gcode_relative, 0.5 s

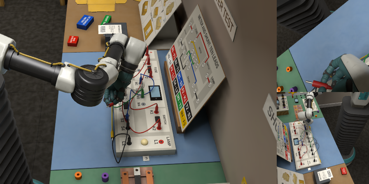R 174 -530 157, -85 -24 -47, 19 69 -70, 1, tips 17 35 106, 19 56 108, 7 45 63, -10 43 56, -22 42 51. Base. Camera -709 -829 1131, 70 17 -69, 26 -96 3

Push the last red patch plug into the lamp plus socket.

G91 G1 X10.4 Y-29.4 Z3.8 A-14.6 B-2.1 C-14.4 S0.0
